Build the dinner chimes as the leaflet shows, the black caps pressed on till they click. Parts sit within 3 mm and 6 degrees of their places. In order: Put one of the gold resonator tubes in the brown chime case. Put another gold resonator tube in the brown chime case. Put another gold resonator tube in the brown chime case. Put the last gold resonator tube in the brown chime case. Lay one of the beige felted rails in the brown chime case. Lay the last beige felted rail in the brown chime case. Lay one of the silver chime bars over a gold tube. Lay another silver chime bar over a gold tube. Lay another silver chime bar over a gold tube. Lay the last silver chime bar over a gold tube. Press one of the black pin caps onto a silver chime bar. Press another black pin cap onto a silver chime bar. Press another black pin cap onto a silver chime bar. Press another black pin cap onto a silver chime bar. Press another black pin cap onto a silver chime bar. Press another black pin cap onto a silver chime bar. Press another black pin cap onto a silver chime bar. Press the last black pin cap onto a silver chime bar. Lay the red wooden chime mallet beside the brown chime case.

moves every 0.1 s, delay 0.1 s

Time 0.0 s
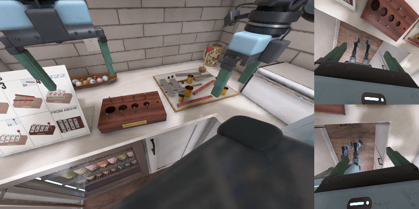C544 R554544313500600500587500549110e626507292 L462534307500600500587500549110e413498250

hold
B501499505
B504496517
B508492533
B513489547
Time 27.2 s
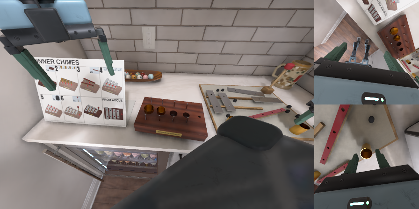C544 R660596312501600499590499456050e643544237 L462534307500600500587500549110e413498250

R500507501e500505500
Re500504500
hold
hold
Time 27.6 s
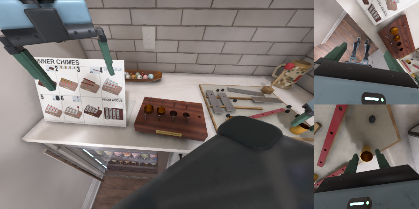C544 R660598312501600499590499456050e643546237 L462534307500600500587500549110e413498250

R500500500500500500481
hold
hold
hold
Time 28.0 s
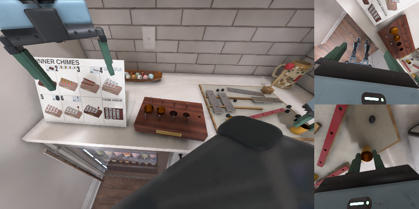C544 R660598313501600500590499456035e643546237 L462534307500600500587500549110e413498250

R500492500
R500479499500500500496
R499462499e500489501
R499447500e501486506
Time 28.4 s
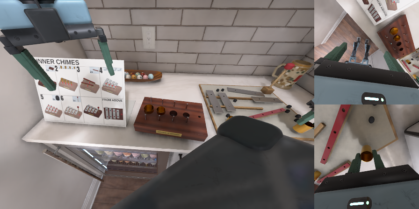C544 R660589312501600500590499456035e643543237 L462534307500600500587500549110e413498250

R487448502e500475506
R466463506499501500500e499474505
R449479509499502499500
R441491511500503500500
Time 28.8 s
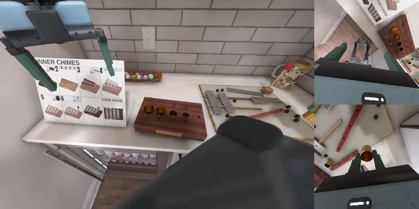C544 R647572315502600499589498454035e643534241 L462534307500600500587500549110e413498250

R437498511500504501500
R436501511500504501500e500487519
R436501511500504501500e499485525
R436501511500504501500
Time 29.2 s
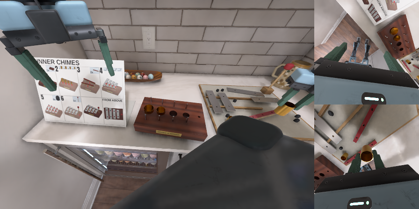C544 R619572321502600499586498449035e643529249 L462534307500600500587500549110e413498250

R436500512500504501500
R436500512500504501500
R436501511500504501500
R436501511501504501500e488516563
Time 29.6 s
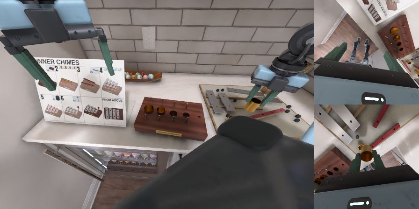C544 R591572326502600499583498444035e642529271 L462534307500600500587500549110e413498250

R437500510501504501500e481525569
R439500508500504501500e471531572
R439500507500504500500
R438500507500503500500
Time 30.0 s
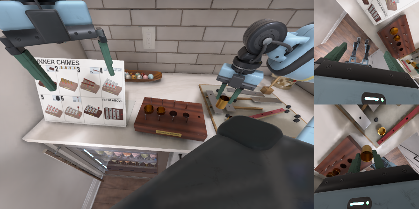C544 R564572331501600500579499439035e630542302 L462534307500600500587500549110e413498250

R436500506500503501500e442526561
R435500504500503501500e443508549
R441500504501503500500e451492536
R452501503501503500500e462486524
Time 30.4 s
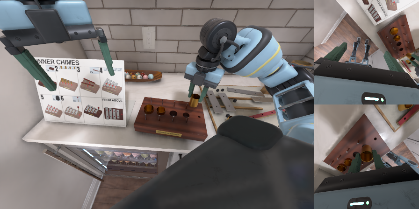C544 R536572334502600500576499435035e606547325 L462534307500600500587500549110e413498250

R464505502e474489515
R475511502e485493508
R485517501e492498504
R492521501e499501501
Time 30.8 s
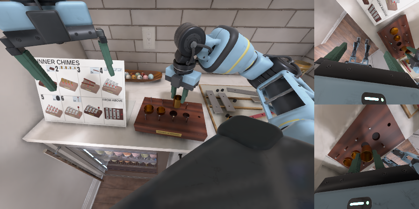C544 R524576335502600501575499434035e597544330 L462534307500600500587500549110e413498250

R496522500e503504499
R499520500500500501500
R500516500
R501509500
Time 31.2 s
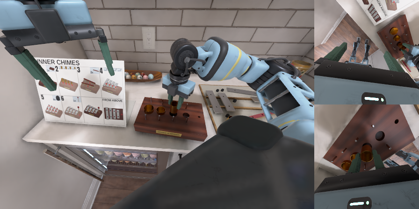C544 R523586335501600500575500434035e598546330 L462534307500600500587500549110e413498250

hold
hold
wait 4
R499503500499500500500
R499506500499500501500
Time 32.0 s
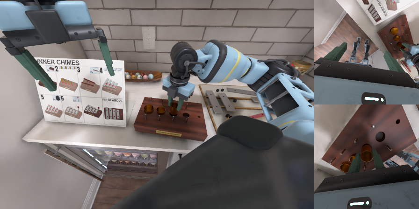C544 R523586335501600500575500434035e598547330 L462534307500600500587500549110e413498250

R500508500
R501508500
R500511500
R500514500
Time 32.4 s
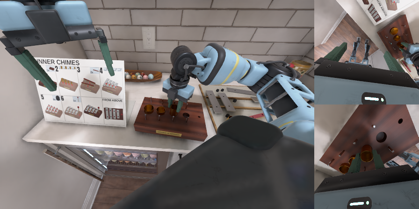C544 R523590335500600500575500434035e599548329 L462534307500600500587500549110e413498250

R500515500
R500514500
R500508500
R500502500
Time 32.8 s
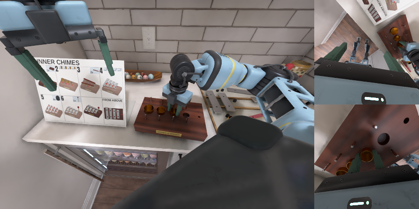C544 R523596335500600500575500434035e600550329 L462534307500600500587500549110e413498250

hold
hold
R500501500500500500510
hold
hold
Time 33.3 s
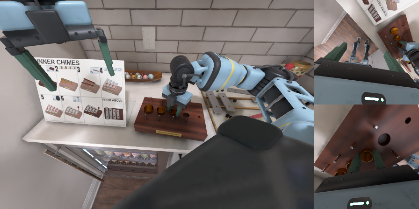C544 R523596335500600500575500434045e600551329 L462534307500600500587500549110e413498250

hold
R500492500
R500478500
R509469499500499500500
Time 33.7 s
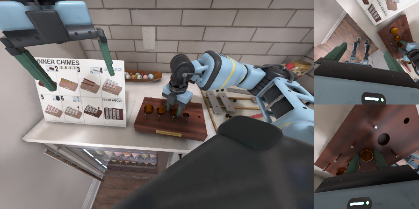C544 R523592335500600500575500434045e599549329 L462534307500600500587500549110e413498250

R527467497500497500500
R544476496500492500500
R557493495500487500500
R563504494500484499500
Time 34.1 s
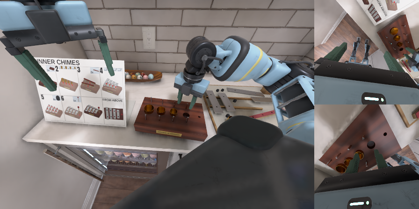C544 R541582333500600500583500444045e615545319 L462534307500600500587500549110e413498250

R563506494500483499500
R563506494500483499500
R563506493500484500500e542494437
R562506492500485500500e533495436
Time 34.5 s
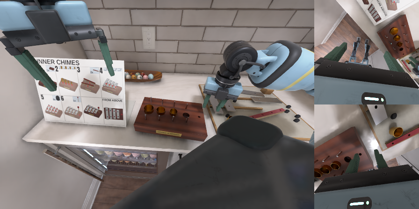C544 R569585330500600500594500466045e636542293 L462534307500600500587500549110e413498250

R559506490500486500500e525494437
R548508491500490499500e516495450
R530512494500495499500e508498469
R514512498
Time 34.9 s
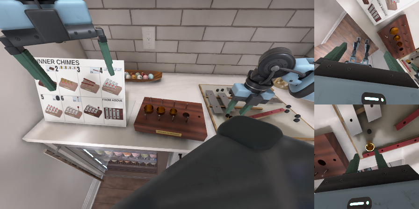C544 R590589326500600500598500481045e643541271 L462534307500600500587500549110e413498250

hold
hold
R500500500
hold
hold
